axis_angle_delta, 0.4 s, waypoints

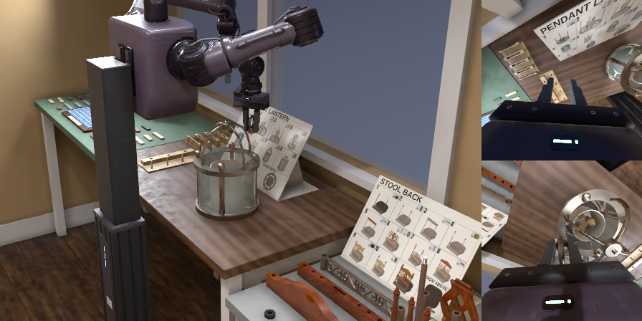R 336 -92 317, 0 -1 -100, -55 83 -1, 23. L 502 327 366, 0 0 -100, -49 -87 0, 32. Base. Camera -731 -1683 990, 50 78 -38, 84 -54 0

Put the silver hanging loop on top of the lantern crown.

right position: -2.3 6.4 4.0; rotation: 0.00 0.02 1.00 40.8; gripper: 0.0
left position: 0.0 0.0 0.0; rotation: 0.41 -0.91 -0.03 0.1
base: 0.0 0.0 0.0
